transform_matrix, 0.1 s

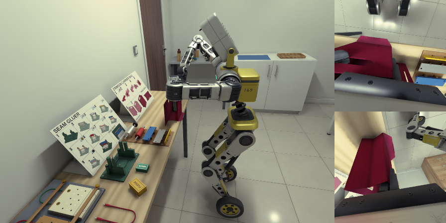R 355 -64 135, 5 51 -86, -100 8 -1, 1. L 380 30 104, 1 -1 -100, 18 98 -1, 2. Base. Camera 194 1159 707, 19 -86 -48, -98 -17 -7
right matrix: -0.067 -0.996 0.051 0.355 -0.859 0.084 0.506 -0.064 -0.508 -0.010 -0.861 0.135; gripper: 0.001
left matrix: -0.983 0.182 0.010 0.380 0.182 0.983 -0.009 0.030 -0.012 -0.007 -1.000 0.104; gripper: 0.002
base: 0.000 0.000 0.000

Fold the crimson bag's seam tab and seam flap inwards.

right matrix: -0.069 -0.997 0.034 0.354 -0.864 0.077 0.497 -0.064 -0.498 0.004 -0.867 0.130; gripper: 0.000
left matrix: -0.896 0.444 0.004 0.379 0.444 0.896 -0.003 0.025 -0.004 -0.001 -1.000 0.104; gripper: 0.000
